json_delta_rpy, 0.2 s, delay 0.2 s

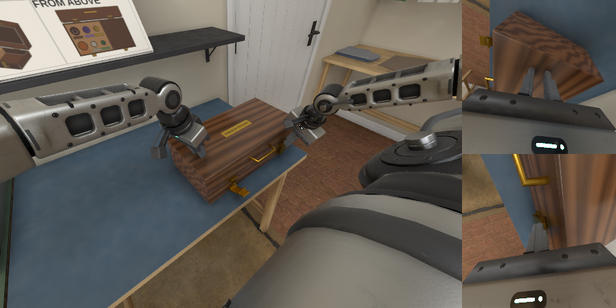R 332 -508 88, 37 -3 -93, 93 -2 38, 0. L 441 -218 142, 8 -31 -95, 97 23 0, 19. Base. Head -40 45. Camera 98 -52 499, 54 -45 -70, -64 -77 0

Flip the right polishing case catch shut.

{}
